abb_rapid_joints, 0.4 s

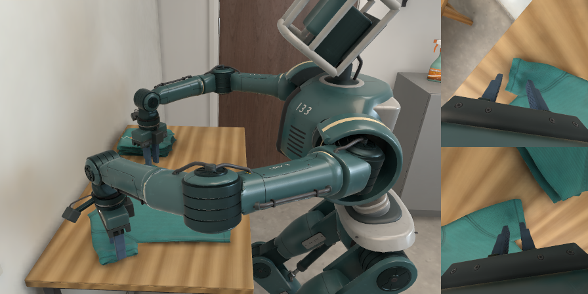R joints 85 33 -88 79 87 -88 79, 541 -173 800, -1 2 -100, -55 -84 -1, 22. L joints 98 36 -109 80 -81 78 -105, 540 213 795, 0 0 -100, 54 -84 0, 50. Torso joints 260. Base. Camera 284 824 1373, 3 -89 -46, -100 -4 1
T_ROB_R: MoveAbsJ [85.4,32.9,-87.7,79.2,87.2,-88.5,79.3], vmax, fine, tool0;
T_ROB_R: g_MoveTo 22.2;
T_ROB_L: MoveAbsJ [98.0,36.0,-108.6,80.5,-81.2,77.7,-105.1], vmax, fine, tool0;
T_ROB_L: g_MoveTo 50.0;
Set_torso [260.1];
Set_base [0.0,0.0,0.0];

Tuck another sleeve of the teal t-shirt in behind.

T_ROB_R: MoveAbsJ [86.9,35.7,-86.3,87.7,88.3,-91.2,80.0], vmax, fine, tool0;
T_ROB_R: g_MoveTo 19.2;
T_ROB_L: MoveAbsJ [101.0,38.8,-107.6,88.8,-81.1,80.0,-104.0], vmax, fine, tool0;
T_ROB_L: g_MoveTo 40.2;
